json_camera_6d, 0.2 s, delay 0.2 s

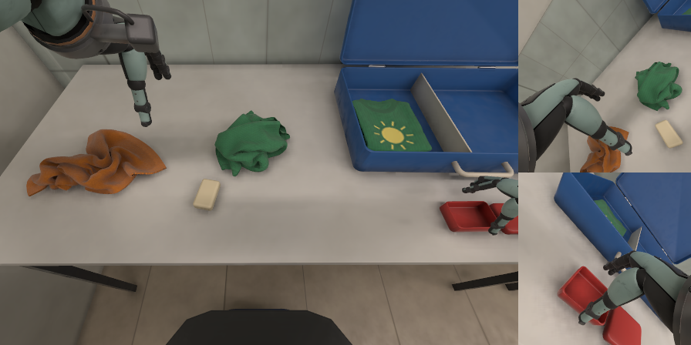R 463 75 473, 0 55 83, -2 -83 55, 79, tips 13 -7 104, 18 85 106, 3 85 105. L -146 -110 319, 0 55 83, 0 83 -55, 81, tips 13 10 103, 18 -89 104, 3 -90 105. Base. Head 0 44. Camera 496, 0 -55 -83
{"right": {"position": [0.463, 0.075, 0.473], "rotation": [-1.000, 0.017, -0.008, -0.019, -0.835, 0.550], "gripper": 0.079, "thumb": [0.013, -0.007, 0.104], "index": [0.018, 0.085, 0.106], "middle": [0.003, 0.085, 0.105]}, "left": {"position": [-0.146, -0.110, 0.319], "rotation": [1.000, -0.001, 0.003, 0.002, 0.833, -0.553], "gripper": 0.081, "thumb": [0.013, 0.010, 0.103], "index": [0.018, -0.089, 0.104], "middle": [0.003, -0.090, 0.105]}, "base": [0.000, 0.000, 0.000], "head": [-0.002, 0.769]}

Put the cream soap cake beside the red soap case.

{"right": {"position": [0.416, 0.068, 0.469], "rotation": [-0.994, 0.091, -0.055, -0.106, -0.830, 0.548], "gripper": 0.073, "thumb": [0.013, -0.004, 0.105], "index": [0.018, 0.083, 0.106], "middle": [0.003, 0.081, 0.105]}, "left": {"position": [-0.146, -0.110, 0.319], "rotation": [1.000, -0.001, 0.002, 0.002, 0.833, -0.553], "gripper": 0.081, "thumb": [0.013, 0.010, 0.103], "index": [0.018, -0.089, 0.104], "middle": [0.003, -0.090, 0.105]}, "base": [0.000, 0.000, 0.000], "head": [-0.002, 0.768]}
